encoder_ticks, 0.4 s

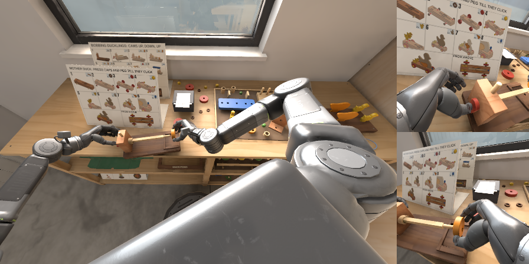R joints 68 51 -112 127 -14 -62 152, 412 -93 76, 33 62 -71, 92 -38 10, 43, tips 16 18 125, 20 77 125, 4 75 125, -12 71 121, -27 72 109. L joints 43 44 -52 77 107 -44 -1, 523 153 64, -23 -70 -67, -95 31 0, 40, tips 15 -19 125, 21 -75 125, 4 -75 125, -12 -75 122, -27 -77 110. Torso joints 324. Base. Head -27 55. Camera 65 -32 603, 49 -26 -83, -46 -89 1
2818,2623,774,3497,1888,1342,3781,43,16,18,125,20,77,125,4,75,125,-12,71,121,-27,72,109,2535,2544,1462,2929,3261,1542,2034,40,15,-19,125,21,-75,125,4,-75,125,-12,-75,122,-27,-77,110,324,0,0,2048,1738,2679

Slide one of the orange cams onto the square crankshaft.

2823,2558,792,3483,1945,1286,3745,26,16,28,123,21,70,125,4,73,125,-12,70,121,-27,72,109,2535,2544,1461,2930,3259,1544,2036,40,16,-19,124,22,-74,125,4,-75,125,-12,-76,122,-27,-77,110,324,0,0,2048,1738,2679
